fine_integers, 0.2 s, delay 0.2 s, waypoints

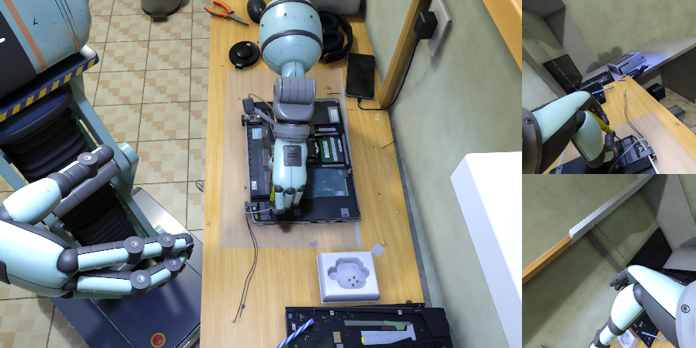R 506 -36 492, 7 94 -32, 99 -10 -8, 96, tips 15 -12 123, 21 106 124, 4 106 125, -13 107 122. L 449 230 76, -3 -21 -98, -75 65 -12, 6, tips 17 -32 107, 18 -62 108, 7 -43 74, -10 -41 66. Camera 707 -103 814, -36 41 -84, 74 67 1
50564,-3649,49201,-15551,-13240,-10302,9600,1494,-1202,12307,2112,10563,12425,394,10631,12533,-1255,10666,12163,44881,23043,7590,12393,-27536,2745,606,1728,-3168,10665,1796,-6219,10775,667,-4330,7392,-1025,-4056,6578

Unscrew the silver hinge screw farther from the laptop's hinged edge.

50633,-3692,49192,-15542,-13243,-10307,9600,1492,-1200,12307,2112,10562,12425,393,10631,12533,-1256,10666,12164,45202,22445,7760,5402,-29271,2347,665,1725,-3183,10660,1767,-6137,10764,665,-4338,7411,-1026,-3985,6498
